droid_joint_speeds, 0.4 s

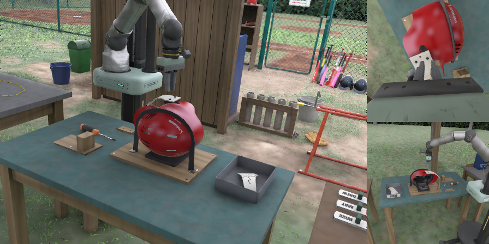R joints -65 43 -13 72 11 64 156, 374 543 287, 0 4 -100, 97 -25 -1, 17. Torso joints 538. Base. Camera 1495 1186 656, -83 -42 -37, -48 87 8

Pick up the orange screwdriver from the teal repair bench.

[0.56, -0.55, 0.44, 0.97, -0.03, -0.70, -1.92, 0.57, 0.000, 0.000, 0.000, 0.000]
